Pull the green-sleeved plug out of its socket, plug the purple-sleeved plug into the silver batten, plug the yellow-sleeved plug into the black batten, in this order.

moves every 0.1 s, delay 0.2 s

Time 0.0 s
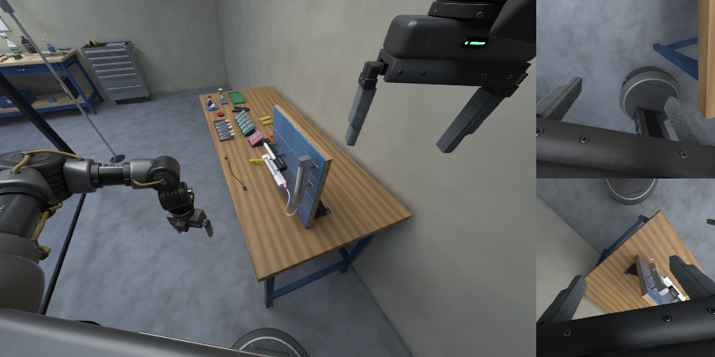C546 R542542301500600500401500513110e586469247 L430666336500600500599500487110e378573317

hold
B500500502
B500500508
B500500516
B500500523
B500500530
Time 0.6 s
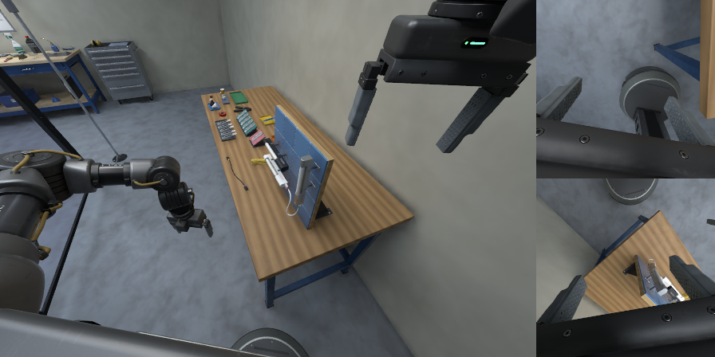C546 R542542301500600500401500513110e586469247 L430666336500600500599500487110e378573317

B500500538
R499500500 L499500499 B500500545
B500500551
L499500499 B500500557
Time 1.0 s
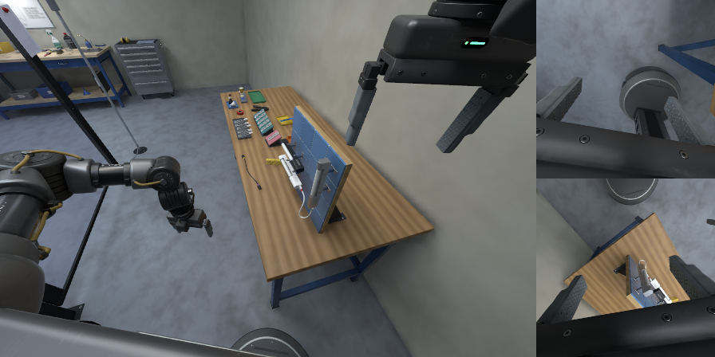C546 R541542301500600500401500513110e586469247 L430666336500600500599500487110e378573316

B500500562
R499500500 B500500567
B500500571
L499500500 B500500574
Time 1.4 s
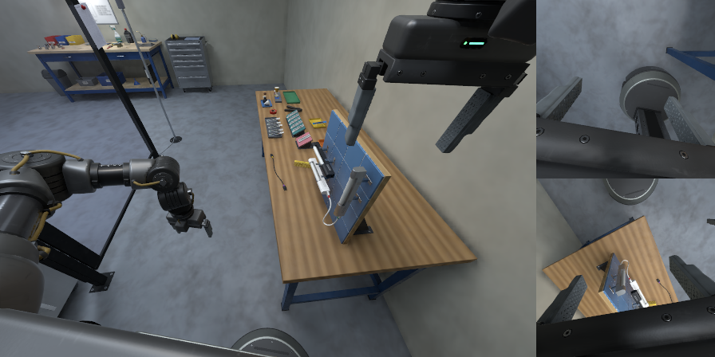C546 R541542301500600500401500513110e586469247 L429666336500600500599500487110e378573316

B500500579
B500500581
R499499499 B500500582
B500500582
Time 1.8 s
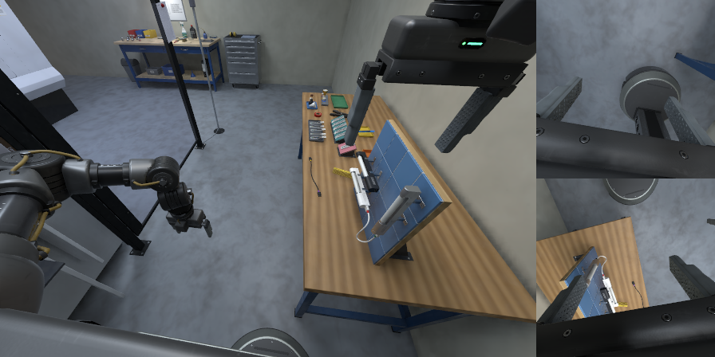C546 R541542301500600500401500513110e586469247 L429666336500600500599500487110e378573316

L500499499 B500500584
B500500581
B500500582
B500500580
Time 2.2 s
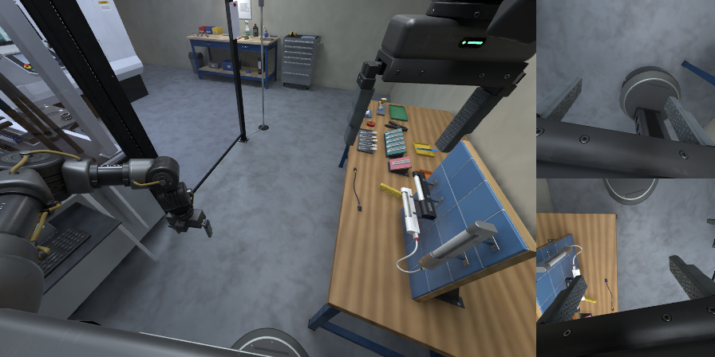C546 R541542301500600500401500513110e586469247 L429666335500600500599500487110e378573316

B500500577
B500500573
B500500569
L501500500 B500500565
